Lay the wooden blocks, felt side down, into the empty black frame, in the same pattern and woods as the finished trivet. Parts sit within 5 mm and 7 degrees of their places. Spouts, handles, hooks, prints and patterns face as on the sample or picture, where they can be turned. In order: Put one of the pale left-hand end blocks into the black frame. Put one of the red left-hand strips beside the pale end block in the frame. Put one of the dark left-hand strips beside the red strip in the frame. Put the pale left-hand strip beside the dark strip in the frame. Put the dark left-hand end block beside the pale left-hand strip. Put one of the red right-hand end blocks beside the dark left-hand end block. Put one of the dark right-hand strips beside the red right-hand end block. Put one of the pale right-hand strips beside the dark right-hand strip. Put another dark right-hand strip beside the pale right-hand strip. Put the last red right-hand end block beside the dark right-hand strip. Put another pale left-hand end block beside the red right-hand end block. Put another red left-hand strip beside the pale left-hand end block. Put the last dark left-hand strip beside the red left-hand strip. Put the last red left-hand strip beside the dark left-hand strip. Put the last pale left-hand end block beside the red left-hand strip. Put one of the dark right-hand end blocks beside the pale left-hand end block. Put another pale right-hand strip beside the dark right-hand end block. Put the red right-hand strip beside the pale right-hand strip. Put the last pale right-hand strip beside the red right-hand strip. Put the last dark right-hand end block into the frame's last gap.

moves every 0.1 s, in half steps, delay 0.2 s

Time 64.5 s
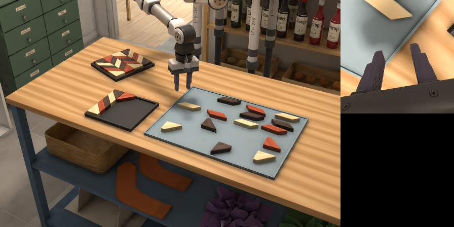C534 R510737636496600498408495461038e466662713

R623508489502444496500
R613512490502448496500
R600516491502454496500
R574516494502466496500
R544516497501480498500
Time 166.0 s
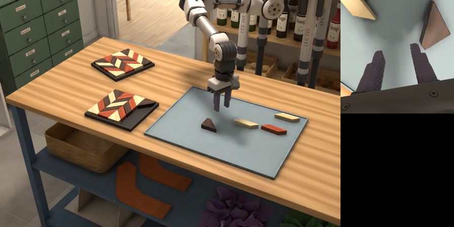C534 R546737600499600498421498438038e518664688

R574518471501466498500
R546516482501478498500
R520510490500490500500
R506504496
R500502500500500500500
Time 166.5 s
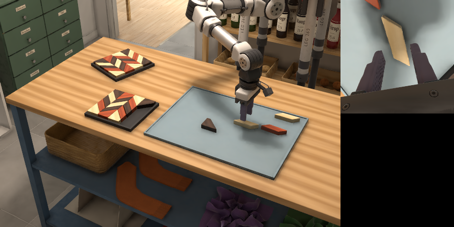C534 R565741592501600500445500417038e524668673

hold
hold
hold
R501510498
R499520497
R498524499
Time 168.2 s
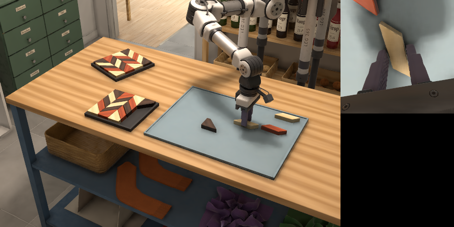C534 R565747592501600500445500417023e525671671

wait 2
R500490500
R498476499
R493462501500498500500
R482454505501496498500
R454458513503488499500
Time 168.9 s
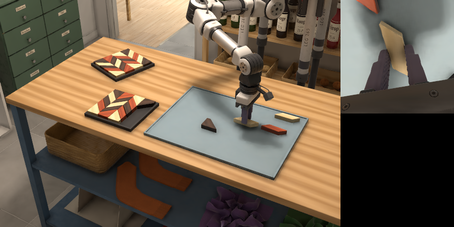C534 R565743592501600499445500416023e525669671

R424468519503482499500
R403484526505476498500
R389496531505474498500
R382500532505472498500
R381500529504470500500
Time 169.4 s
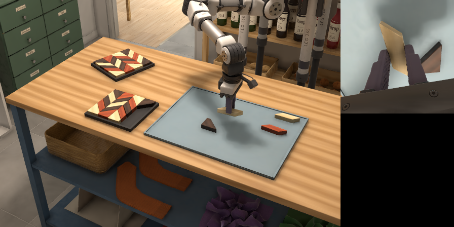C534 R547735597502600502458503409023e521666680

R383500530504470500500
R383500530504470500500
R382500532506470501500
R382502532506472501500
R383502530504472500500
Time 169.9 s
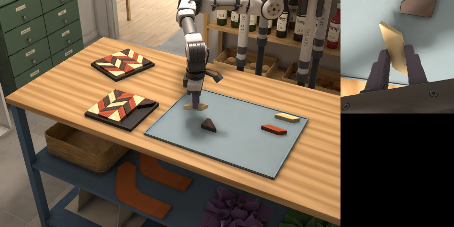C534 R516735606502600507484507401023e516668691

R381500529504470500500
R381504531505470503500
R383510530505470503500
R397516525504474502500
R412518522504478502500
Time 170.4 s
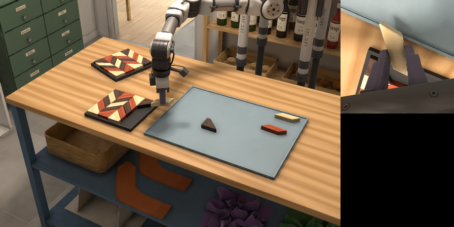C534 R484736615499599512511512401023e515671693

R443516512503484504500
R471512506501492503500
R490508502
hold
R501500498
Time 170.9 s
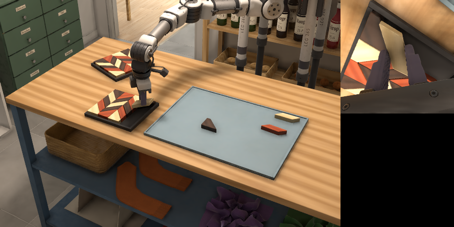C534 R468740620497599514524514404023e516675689

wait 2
R501504498
R502508501
R501512503
R499512502
R499510502
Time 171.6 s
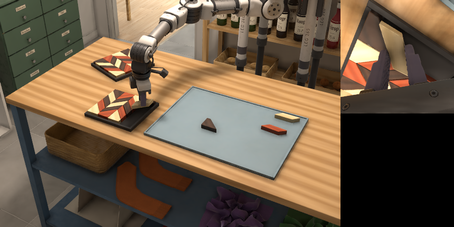C534 R468741620496599514525514404023e516675689

R498510504
R498510504
R499510502
R499510502
R501510503
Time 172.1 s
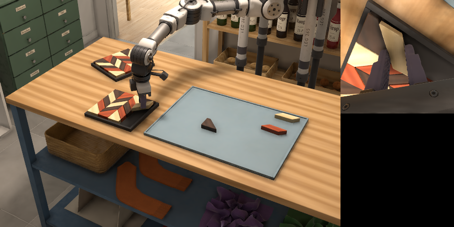C534 R468744621496599514525514404023e516677690

R502510501
R500508500
hold
R500502500
hold
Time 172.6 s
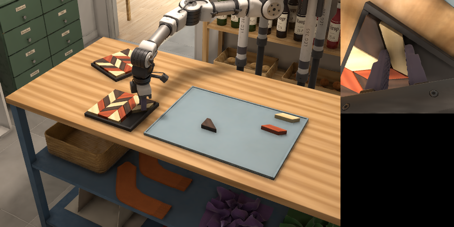C534 R468746621496599514525514404023e516678690

hold
R500502500500500500510
R500502500500500500508
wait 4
R500496500
R500486500
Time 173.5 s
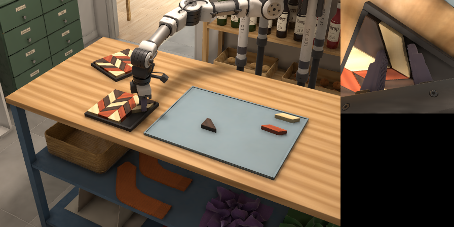C534 R468747621496599514525514404031e516678690

R503472499
R512460497500502500500
R536460491500508500507
R568468479498514499500
R598480472496520498500
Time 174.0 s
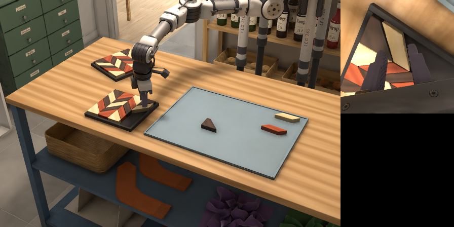C534 R470740620496599514523514404031e516675691

R619490466496524498500
R628498464496526498500
R630500461496526498500
R632500462496528500500
R632500462494528499500
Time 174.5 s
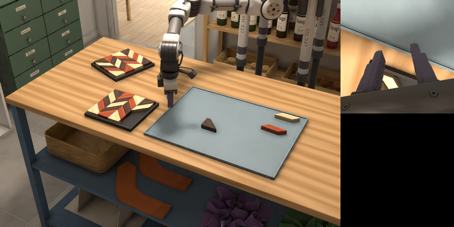C534 R498736611499599511504511401038e515670694

R632500462494526499500
R630500461496526498500
R630500461496528498500
R630500461496528500500
R629500463496528500500
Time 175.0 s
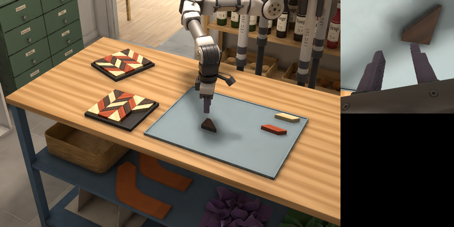C534 R533736600502600507479507402038e518668686

R629500463496528500500
R627504462495526502500
R628508460495526502500
R620512463496526500500
R606516469497522501500
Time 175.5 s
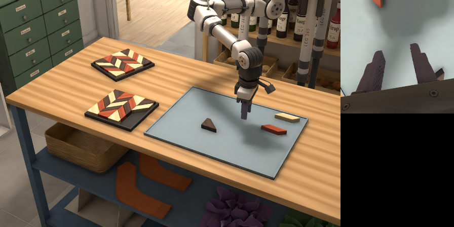C534 R568737589501600502455502410038e526667670

R578516476497516501500
R546514487497510501500
R521510494
hold
hold
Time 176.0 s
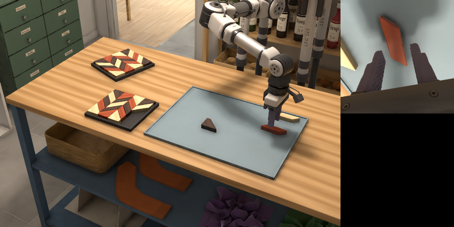C534 R589741582500600500442500419038e537668656

hold
R499510502
R501522503
R500524500
R500520500
R500514500
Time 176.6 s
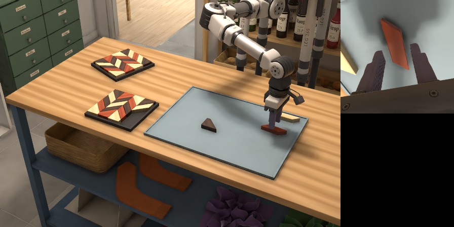C534 R589743582501600500442500419038e537669655

R500510500
hold
R500502500
R500500500500500500475
hold
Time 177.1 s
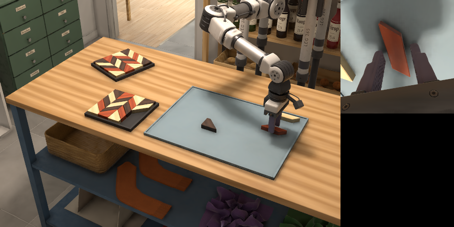C534 R589747582501600500442500418038e537671655

hold
hold
hold
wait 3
R500488500
R499476502
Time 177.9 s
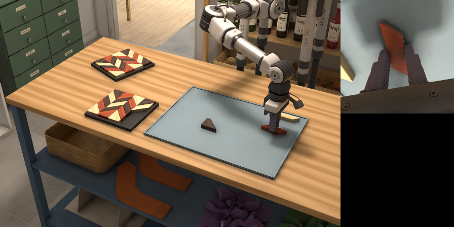C534 R589747582501600500442500418023e537671655

R492462503
R480454504500496500500
R453458510503490499500
R423470516504484497500
R399484520504480497500
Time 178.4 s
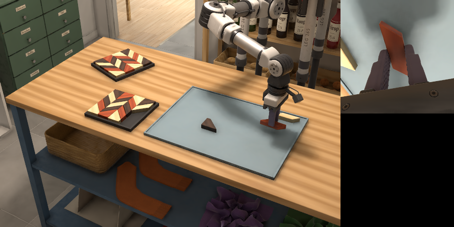C534 R587739583501600499443500418023e536667657

R388494526504478497500
R380500527504476500500
R379500526504476500500
R380502524504476500500
R381500525504476500500
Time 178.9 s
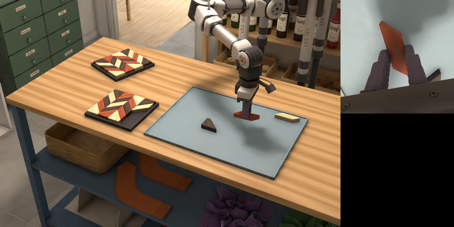C534 R561735589502600503459504409023e526667671

R380500527504476500500
R379500526504476500500
R379502526504476500500
R381502525504476500500
R380500527504476500500
